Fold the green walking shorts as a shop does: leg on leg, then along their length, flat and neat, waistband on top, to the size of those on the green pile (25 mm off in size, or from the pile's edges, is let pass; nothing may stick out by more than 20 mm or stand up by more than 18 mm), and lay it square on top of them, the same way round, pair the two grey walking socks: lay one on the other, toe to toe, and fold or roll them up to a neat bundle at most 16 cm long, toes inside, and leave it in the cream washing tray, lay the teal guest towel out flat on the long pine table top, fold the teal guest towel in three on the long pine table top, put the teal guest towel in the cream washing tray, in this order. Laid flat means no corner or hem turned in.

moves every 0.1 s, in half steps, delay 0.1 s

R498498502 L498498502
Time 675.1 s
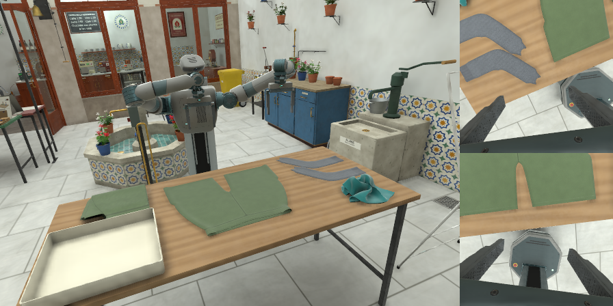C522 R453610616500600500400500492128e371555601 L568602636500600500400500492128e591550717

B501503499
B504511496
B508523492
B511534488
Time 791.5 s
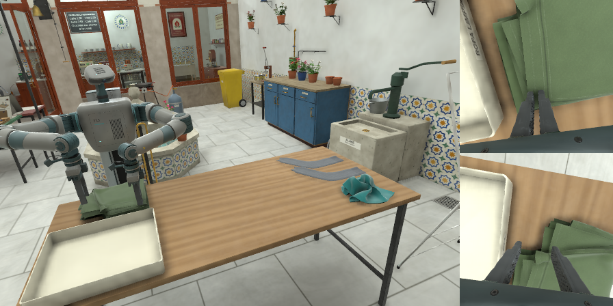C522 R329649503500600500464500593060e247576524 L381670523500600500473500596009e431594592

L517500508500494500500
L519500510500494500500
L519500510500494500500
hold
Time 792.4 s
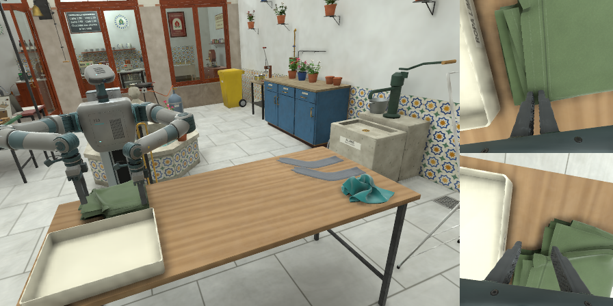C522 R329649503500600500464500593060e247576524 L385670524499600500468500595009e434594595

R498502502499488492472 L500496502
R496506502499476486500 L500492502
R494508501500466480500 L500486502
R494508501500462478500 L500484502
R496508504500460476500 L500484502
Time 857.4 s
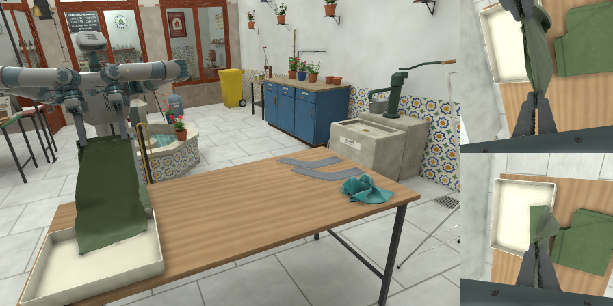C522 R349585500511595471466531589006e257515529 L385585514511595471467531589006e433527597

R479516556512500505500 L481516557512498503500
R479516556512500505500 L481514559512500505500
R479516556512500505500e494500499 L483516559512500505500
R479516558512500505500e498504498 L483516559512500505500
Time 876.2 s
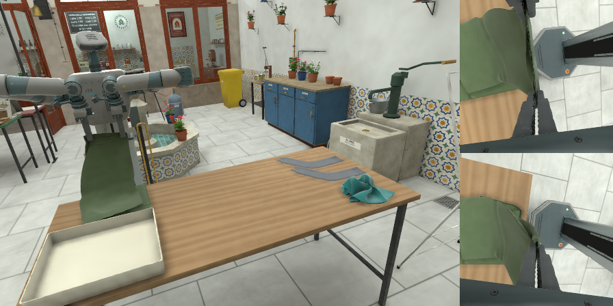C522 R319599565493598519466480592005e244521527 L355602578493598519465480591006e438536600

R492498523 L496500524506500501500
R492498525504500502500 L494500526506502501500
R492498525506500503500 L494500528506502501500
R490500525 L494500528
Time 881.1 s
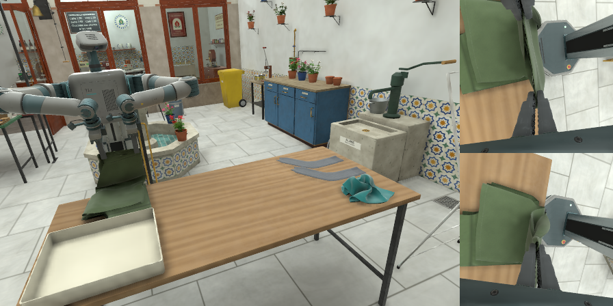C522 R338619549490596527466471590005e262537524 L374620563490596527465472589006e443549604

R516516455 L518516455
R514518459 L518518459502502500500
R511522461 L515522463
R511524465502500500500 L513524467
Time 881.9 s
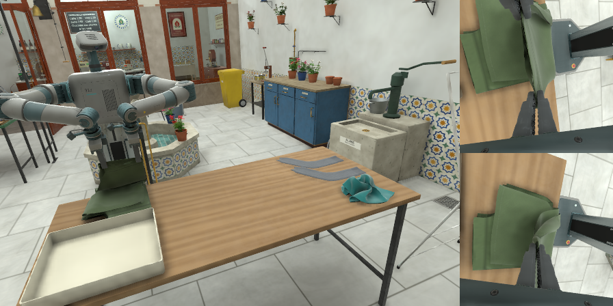C522 R343626537490595528466470589005e266543524 L379626552489595528466470589006e439554600

hold
hold
hold
hold
R501508490 L505506490
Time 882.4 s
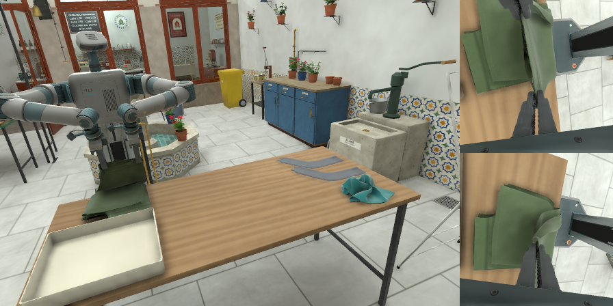C522 R343626537490596528466471589005e266544524 L379627551489596527466471589006e439554599

R506516480 L508514481
R509524471 L510522473502500500500e480512480
R511526467 L513526469e478510478
R511526465500498502500 L513528467
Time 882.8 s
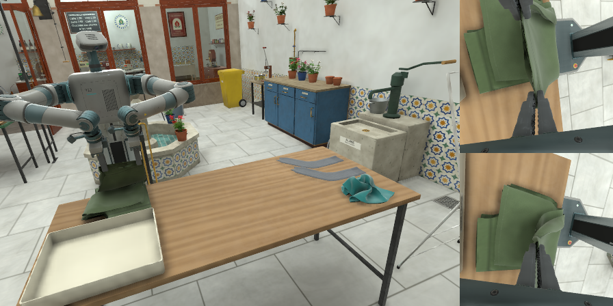C522 R344629534490595528466470589005e268545525 L380629548489595528466470589006e437555598

R511526467 L513528467
R511524467 L513526469
R511526469502500500500 L513526471500500498500
R509528471 L510528473
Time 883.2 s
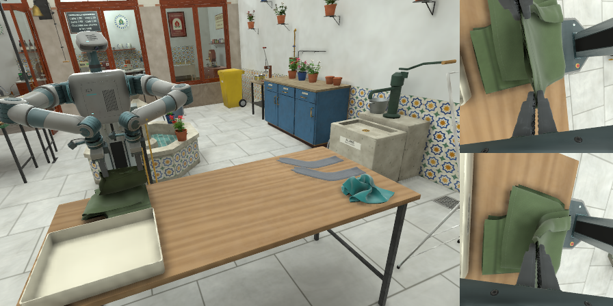C522 R346633529489595528466470589005e271549525 L382634543489595528466470589006e435557596

R506530472500500500500 L510530475
R506532474 L508532479
R506532476 L508532481
R506532478 L508532481
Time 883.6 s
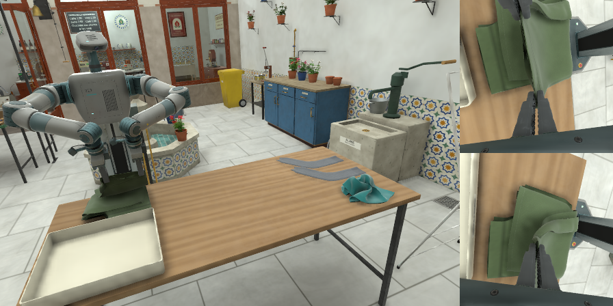C522 R348638524489595529466469589005e275553526 L384639539489595528466469589006e432560593

R506532478 L510530481
R506532478 L510530481
R506532476 L508532481
R506532476 L508532481
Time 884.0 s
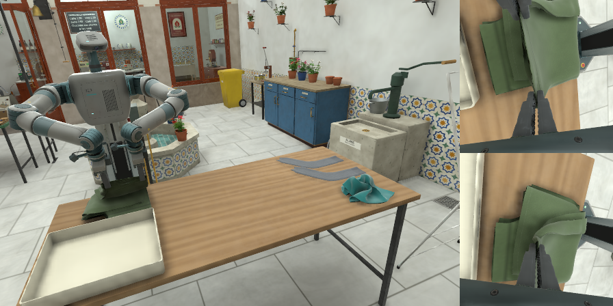C522 R349644520489595529466469589005e278557527 L385644535489595528466469589006e429563592

R506532478 L508532481
R506532478 L508532481
R506532478 L508532481
R504530480 L507530485
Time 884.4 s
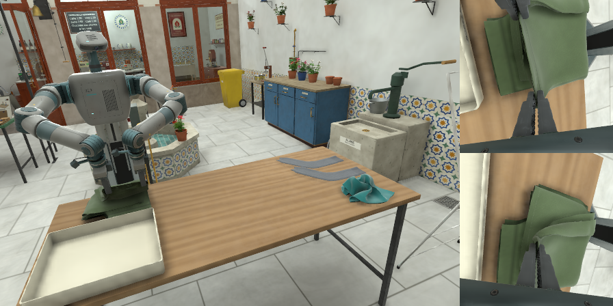C522 R351649516489595529466469589005e282561528 L386650532489595528466469589006e426566590

R503530484 L505528486
R501528488 L505526490e475512484
R501528488 L505526490
R501528490 L505526492
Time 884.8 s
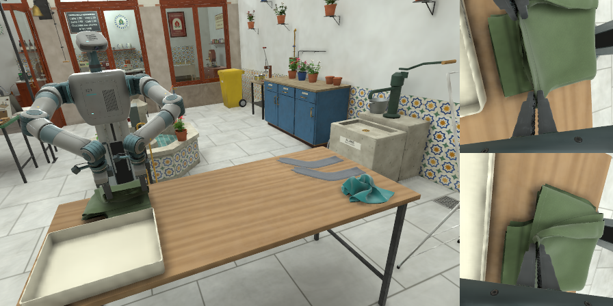C522 R352654513489595529466469589005e285564530 L387655529489595529466469589006e423569588

R501528490 L505526492
R501528488 L505526492
R501526488 L503526492
R501526488 L503526490
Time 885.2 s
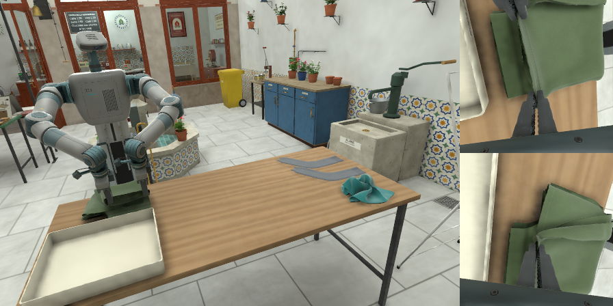C522 R353659512489595529466469589005e288568532 L388659528489595528466470589006e421571587

R501526490 L503524492
L503518494
hold
R496502500
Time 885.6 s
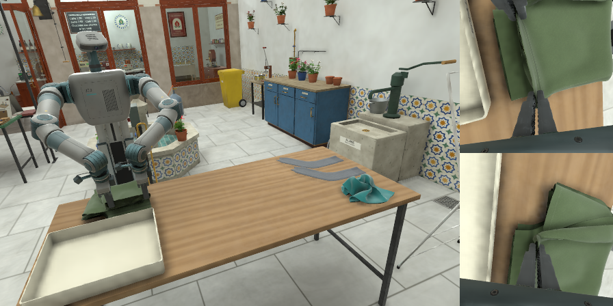C522 R353663510489595529466469589005e291571534 L389663526489595528466470589006e418574586

hold
hold
hold
R498502498502500502500 L502502500502500500500
R498508496 L502506498504500500500
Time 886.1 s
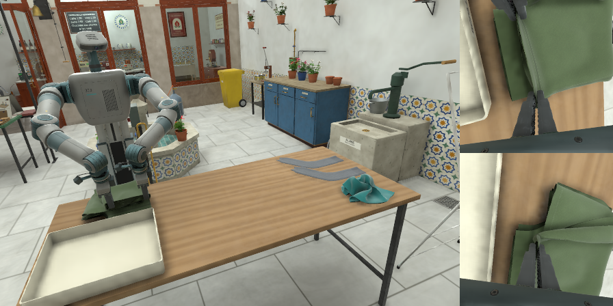C522 R353663510489595528466470589005e291571534 L389664526489595528466470589006e418574586

R501512494504500502500 L502510496
R499514494 L502512496504500500500
R501514494504500502500 L503514494504500500500
R499514494502500502519 L502512496504500500518
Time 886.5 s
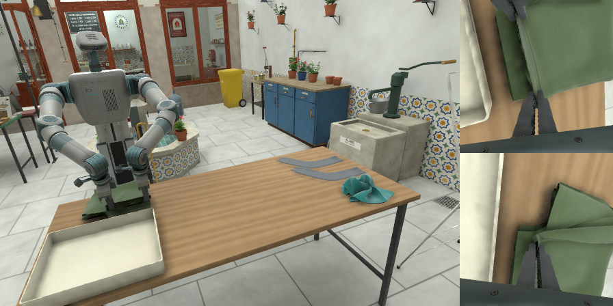C522 R354665509489595530466468588005e296574537 L389665525488595530466468588006e415576585

R498508496 L502506496
R498500498500500500500 L501500494
R501492494498500500500 L501494490
R503490488496500498500 L503492486496500498500
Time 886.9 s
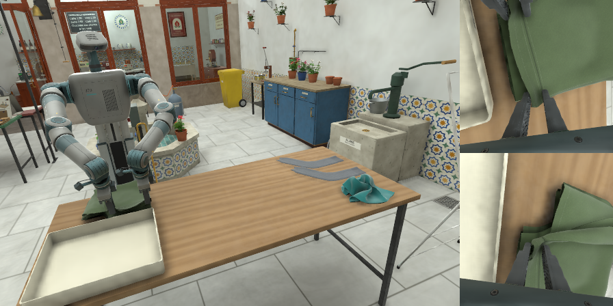C522 R354667507488594532467466588024e301577540 L390667524488594532466466588024e412577583

R503490484492500497500 L506490482494500497500
R505490484492500497500 L508490481492500497500
R506490482490500497500 L506490478490500497500
R506488482490500497500 L506490478490500495500
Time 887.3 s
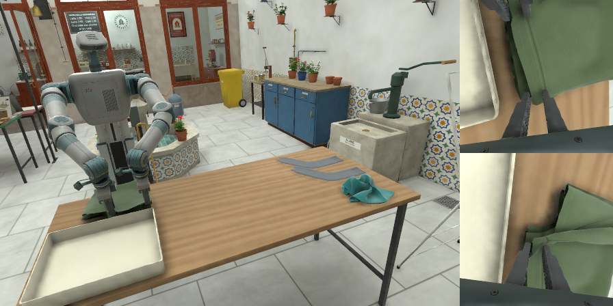C522 R355666505489595530466468589024e304576541 L391666522489595530466468588024e411576582

R504482480488500495500 L508484479488500495500
R504476480486500495500 L508478479486500495500
R502472480483500492500 L508472477482500494500
R504472482483500492500 L506470478482500494500
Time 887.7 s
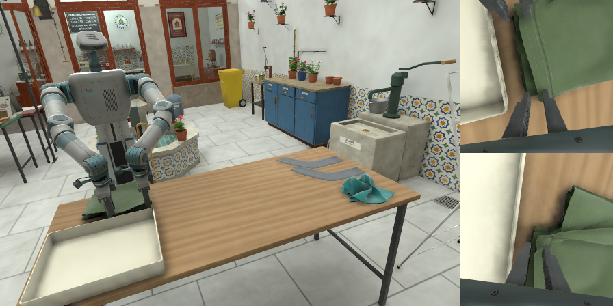C522 R357664500491597524466475590024e302574540 L392665517491597524465474590024e412575582

R503476488 L505476484486500495500
L501486494e500488496
hold
hold
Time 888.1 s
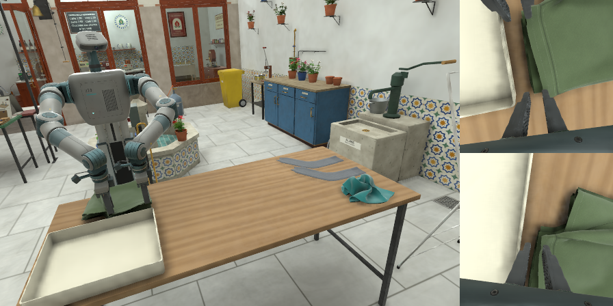C522 R358661498493598517465482592024e296569536 L393661514494598517465482592024e416572584

hold
hold
hold
R496496504
R493496505
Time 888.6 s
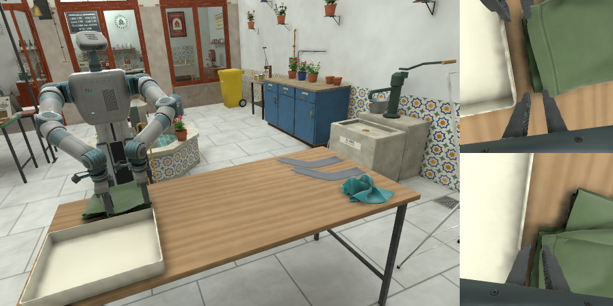C522 R358661498494598516465482592024e296569536 L393661514494599516465483592024e416571584

hold
R493496505 L498496504
hold
hold
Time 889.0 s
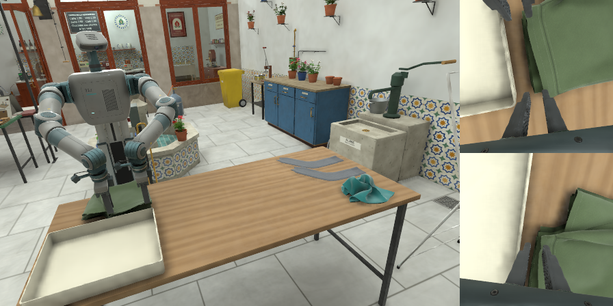C522 R357661498494598516465482592024e295569535 L393661514494599516464483592024e416571584

hold
R485484511494500497500 L497484510494502497500
R472470518488500495500e433456462 L494472518488502495500
R462458523483500492500e402436453 L494458524485500493500
R457452528481500492500e403434459 L492454527481500492500
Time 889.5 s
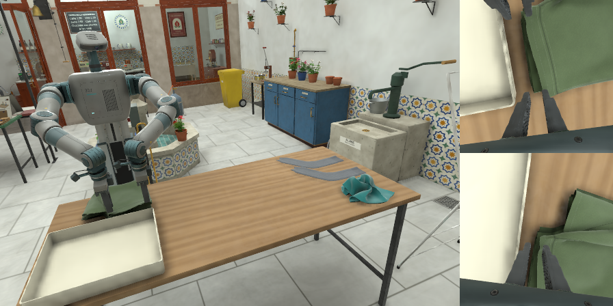C522 R356659498494599514465485592024e290566532 L393659515495599514465485592024e419569585

R457450530481500492500 L491450529480500494500
R455452530483500492500 L489452531480500494500
R442460539483500492500 L485460539484500495500
R425470552485500493500 L475470550486500495500
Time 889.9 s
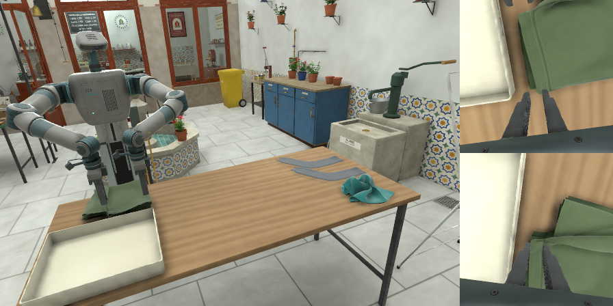C522 R350652502498600502464497593024e274555526 L392652519499600503464497593024e429564592

R410478564485500493500 L466478561488500495500
R401482570485500493500 L464480565488500497500e534482529
R401482572485500493500 L462480567488500497500
R401482572485500493500 L464482567488500497500
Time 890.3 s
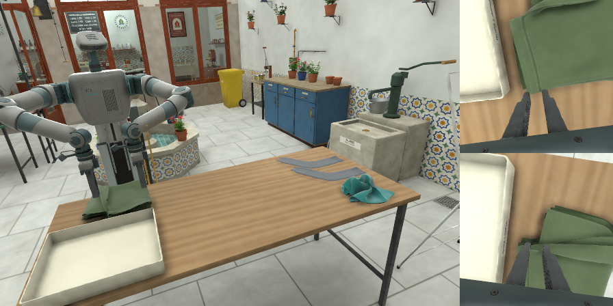C522 R339648509502600494465507593024e257547523 L389649526502600496464504593024e436560597

R401482572484500495500 L464484567490500497500
R401482572484500495500e411478506 L464484565490500497500
R401484572484500495500 L466482565490500495500
R406484568484500495500 L466484565490500495500
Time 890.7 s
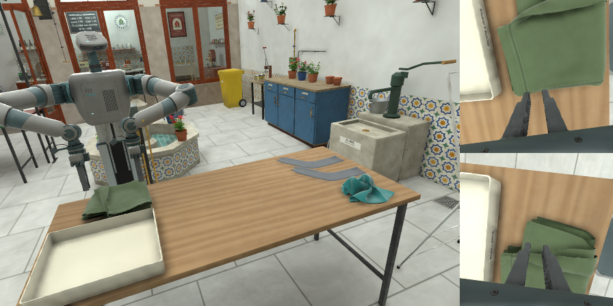C522 R322645522507598483465518592024e241542523 L382646537504599489465512593024e440558601

R429488552488500495500 L474486550492500497500
hold
R485496513
R498498504500500502500
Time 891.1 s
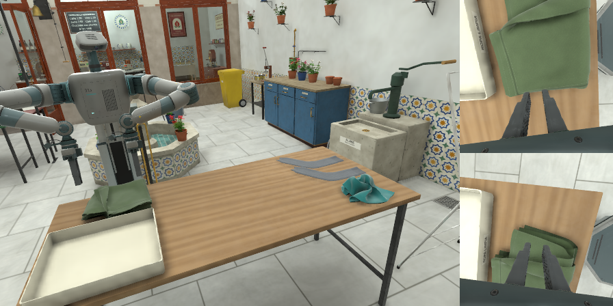C522 R309643531510596476466526590024e230542525 L378643546506598484465518592024e442557603

hold
hold
hold
hold
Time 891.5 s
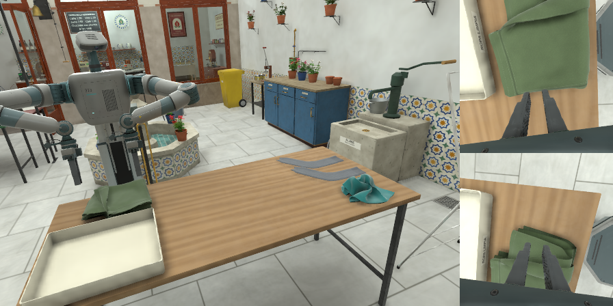C522 R309643531509597476466526590024e230542525 L378644546506598484465517592024e442557603

R500500502
R502500500
hold
hold
